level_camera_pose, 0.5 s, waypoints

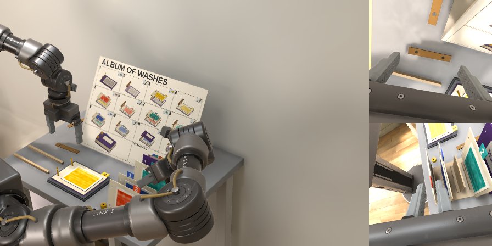R -121 984 1234, -66 69 29, 59 24 77, 20. L -407 1080 1604, 0 100 0, 85 0 -53, 107. Camera 1136, -1 54 84, 100 2 0
R470746558434569529559524577020 L398770651500600500585500447107

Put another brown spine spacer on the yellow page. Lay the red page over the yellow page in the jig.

R465762557 L398781651500600500585500447106
